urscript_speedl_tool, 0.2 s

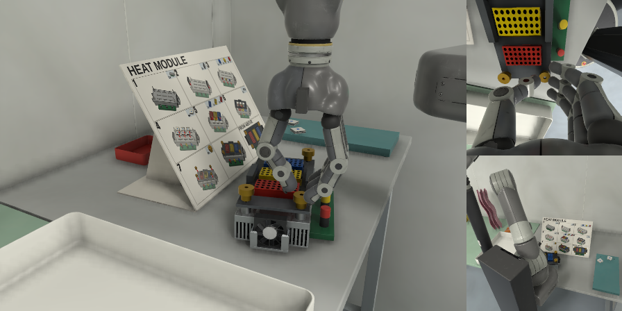R 105 248 550, 0 100 0, 96 0 -28, 14, tips 0 -19 176, 30 17 178, 0 18 178, -30 17 178. Base. Camera 361, 0 35 94, 100 0 0

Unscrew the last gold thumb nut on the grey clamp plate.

speedl(in_tool([0.001, 0.004, 0.000, 0.00, -0.01, 1.08]), a=5)
rq_move(231)
set_thumb([0.000, 0.000, 0.000])
set_index([0.000, 0.000, 0.000])
set_middle([0.000, 0.000, 0.000])
set_ring([0.000, 0.000, 0.000])
set_base([0.000, 0.000, 0.00])
